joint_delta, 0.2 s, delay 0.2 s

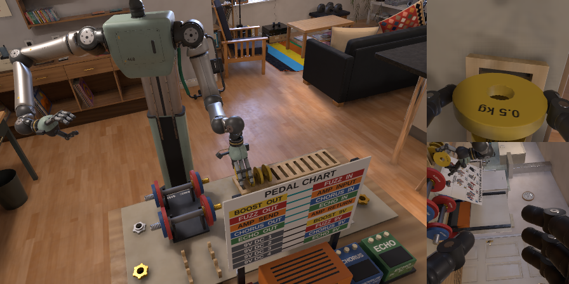R joints 36 86 -75 103 17 65 66, 440 -275 370, 18 98 4, -1 -4 100, 45, tips 0 -32 145, 23 31 146, 0 31 146, -23 31 147. L joints 7 12 7 97 46 -103 -34, 491 410 110, 11 3 -99, -94 -33 -11, 78, tips 0 51 145, 23 -84 142, 0 -45 146, -23 -86 142. Torso joints 922. Base. Camera 1453 372 980, -81 -5 -59, -1 100 -8

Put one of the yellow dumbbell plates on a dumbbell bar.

R500500500500499500500501t500500500i500500500m500500500 L474545370653540528621485t500470496i500503502m500542489r500507503 B500500500
